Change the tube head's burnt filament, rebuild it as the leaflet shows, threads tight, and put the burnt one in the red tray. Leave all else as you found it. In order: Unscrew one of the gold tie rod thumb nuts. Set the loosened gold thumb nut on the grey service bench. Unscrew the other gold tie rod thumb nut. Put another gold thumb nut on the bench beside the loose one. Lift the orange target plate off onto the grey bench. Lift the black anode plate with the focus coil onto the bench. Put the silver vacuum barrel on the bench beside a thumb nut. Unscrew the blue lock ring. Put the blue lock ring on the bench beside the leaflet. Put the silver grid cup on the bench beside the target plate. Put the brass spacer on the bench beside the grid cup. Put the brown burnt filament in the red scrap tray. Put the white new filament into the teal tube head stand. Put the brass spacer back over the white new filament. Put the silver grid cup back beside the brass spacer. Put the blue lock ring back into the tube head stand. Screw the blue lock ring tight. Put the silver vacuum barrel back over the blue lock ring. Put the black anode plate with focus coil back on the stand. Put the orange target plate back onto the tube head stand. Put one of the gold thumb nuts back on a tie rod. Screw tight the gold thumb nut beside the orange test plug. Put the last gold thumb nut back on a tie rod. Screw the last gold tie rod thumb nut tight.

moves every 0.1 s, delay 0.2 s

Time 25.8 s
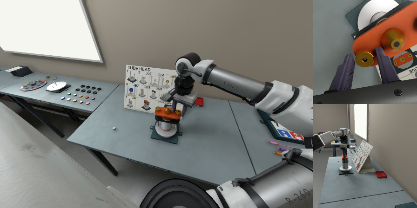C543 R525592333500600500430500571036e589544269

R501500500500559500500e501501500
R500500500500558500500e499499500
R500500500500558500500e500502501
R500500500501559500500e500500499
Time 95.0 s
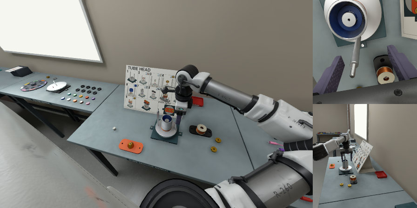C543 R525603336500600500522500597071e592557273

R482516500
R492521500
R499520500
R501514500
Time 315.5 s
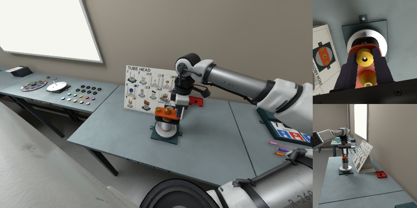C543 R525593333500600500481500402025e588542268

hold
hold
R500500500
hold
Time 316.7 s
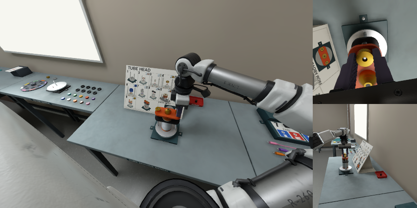C543 R525593333500600500503500400035e589546270

R500500500500440500500e503516507
R500500500499440500500e500505503
R500500500499440500500e500498499
R500500500500440500500e499497499
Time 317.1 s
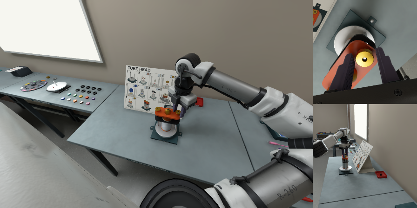C543 R525593333500600500575500434035e591553273

R500500500500440500500e501500499
R500500500500440500500e500501500
R500500500500440500500e500503502
R500500500500440500500e500498498
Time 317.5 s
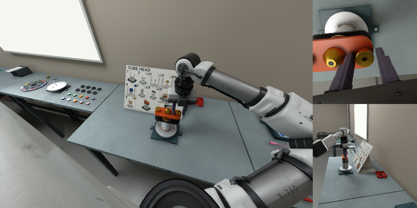C543 R525593333500600500599500511035e591553273

R500500500499440500500e500499500
R500500500499440500500e500498499
R500500500500440500500e501504501
R500500500500440500500e501501499
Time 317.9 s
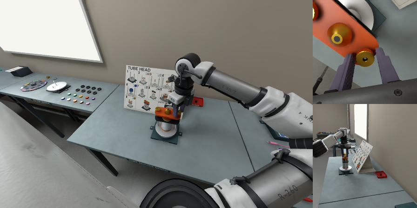C543 R525593333500600500560500580035e591553273

R500500500500440500500e500499499
R500500500499440500500e500500500
R500500500499440500500e499497499
R500500500499440500500e500503502
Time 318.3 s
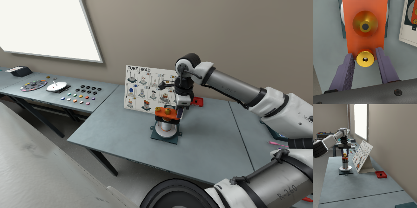C543 R525593333500600501481499598035e591553273

R500500500500440500500e500500500
R500500500500440500500e501502500
R500500500500440500500e500498499
R500500500499440500500e499496499
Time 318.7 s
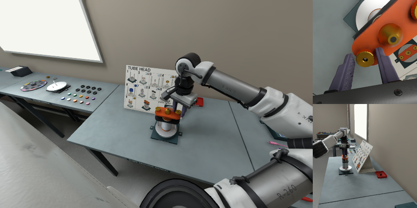C543 R525593333500600500415500553035e591553273

R500500500499440500500e500501501
R500500500500444500500
R500500500500463500500
R500500500500484500500
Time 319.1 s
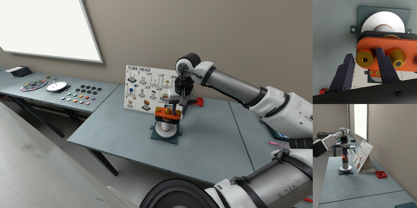C543 R525593333500600500401500484035e591553273

hold
hold
hold
R500500500500501500464
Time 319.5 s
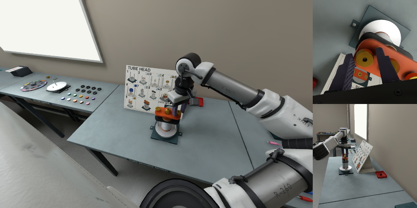C543 R525593333500600500412500452035e591557275

R500500500500502500500
R500500500500504500500
R500501500500510500500e499493497
R500501500500528500500
R500501500500546500500
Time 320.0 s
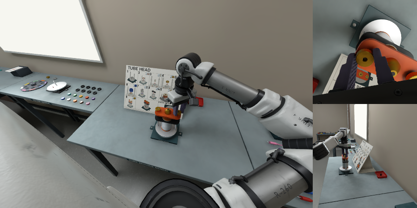C543 R525593333500600500410500456027e591556274

R500501500500557500500e494472488
R500501500500559500500
R500501500500560500500e496484493
R500501500500560500500e498493497
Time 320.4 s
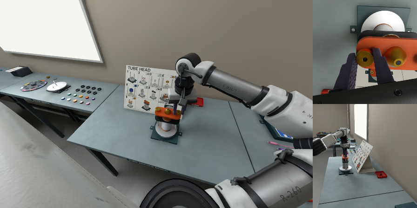C543 R525593333500600500401500517026e589546270

R500501500500560500500e499499500
R500501500501559500500e500501500
R500501500500559500500e501504501
R500501500500560500500e501504502
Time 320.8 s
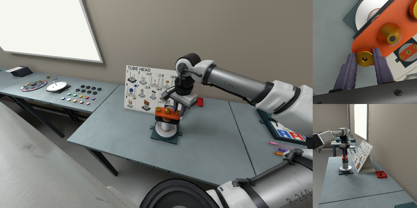C543 R525593333500600500437500578026e589544269

R500501500501560500500e501505502
R500501500501560500500e500500500
R500501500500559500500e501502501
R500501500500560499500e500499500
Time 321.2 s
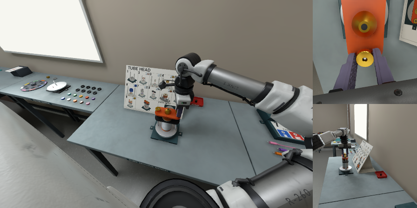C543 R525593333500600500524500597026e589545269

R500501500500560499500e501501500
R500501499501560500500e498496498
R500501499501559500500e500499498
R500501499500559499500e501504502
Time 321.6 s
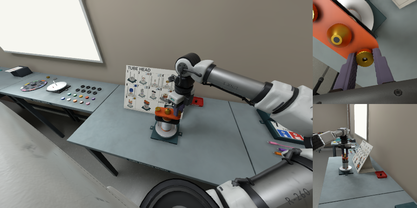C543 R525593333500600500582500557026e589545270

R500501499500560499500e499499501
R500501499500560500500e500499499
R500501499500560500500e501503501
R500501499500559500500e500502502
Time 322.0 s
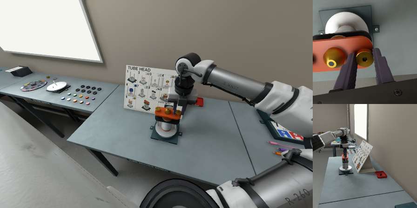C543 R525593333500600500598500479026e589545269

R500501499500559500500e501503501
R500501499500560500500e498496499
R500501499500560500500e499500500
R500501500500556500500e498494498
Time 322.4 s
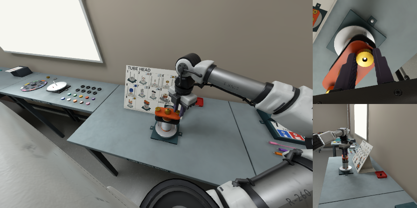C543 R525593333500600500543500410026e589545269

R500501500500537500500
hold
hold
hold
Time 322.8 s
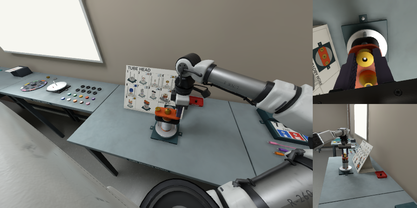C543 R525593333500600500483500402026e589543268

R500501500500498500510
R500501500500492500509
R500501500500473500500
R499501500500454500500e506525512
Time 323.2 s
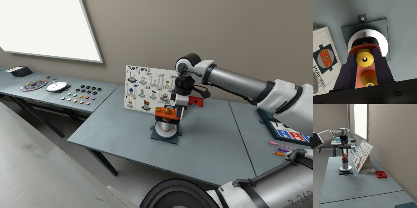C543 R525593333500600500483500401026e589543268

R499501500500442500500
R500500500500440500500
R500499500500439499500e502511506
R500500500500440499500e500499500
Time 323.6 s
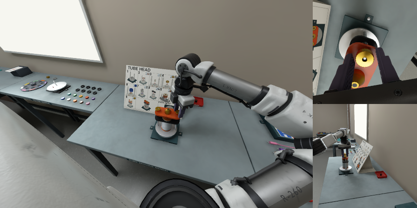C543 R525593333500600500551500414035e591552273

R500500500500440500500e499498500
R500500500499440500500e500501501
R501500500499440500500e500503502
R500500500500440500500e499497499
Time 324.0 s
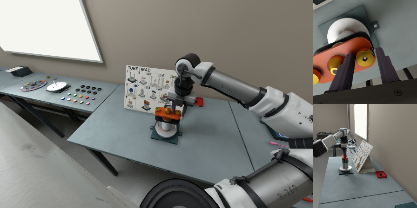C543 R525593333500600500598500480035e591553273

R500500500500440500500e500499499
R500500500500440500500e500498499
R500500500499440500500e501503501
R500500500499440500500e500500500
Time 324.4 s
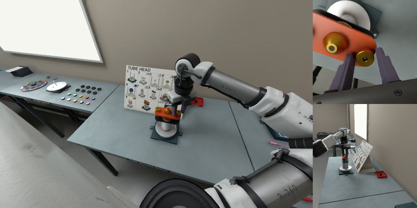C543 R525593333500600500581500558035e591553273

R500500500500440500500e500500499
R500500500500440500500e501501499
R500500500500440500500e501501499
R500500500499440500500e500503502
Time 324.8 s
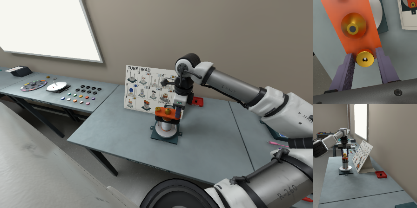C543 R525593333500600501512499599035e591553273

R500500500499440500500e500498499
R500500500499440500500e500500500
R500500500500440500500e499497499
R500501500500440500500e501503500
